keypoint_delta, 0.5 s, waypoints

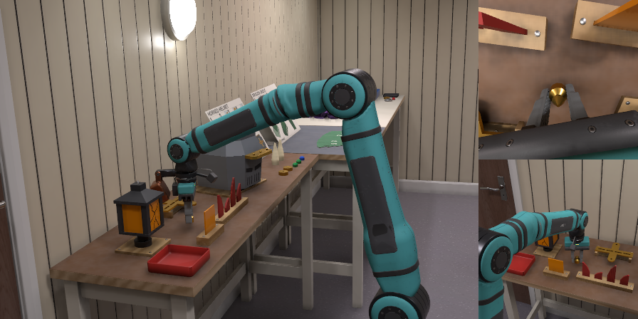R -184 607 1735, 0 100 0, 1 0 -100, 27. Camera 641, -1 24 97, 100 4 0

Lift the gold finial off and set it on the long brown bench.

R500519499500500473500500526
